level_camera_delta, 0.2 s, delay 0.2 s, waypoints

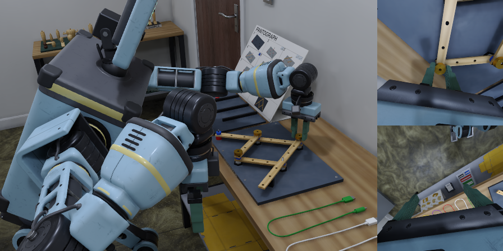R -21 513 613, 0 100 -1, 3 1 100, 110. L 315 686 1141, 0 100 0, -78 0 63, 25. Base. Camera 744, -4 48 88, 100 8 0

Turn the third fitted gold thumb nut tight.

R500500500501500500500 L501500500500601500475 B500500500
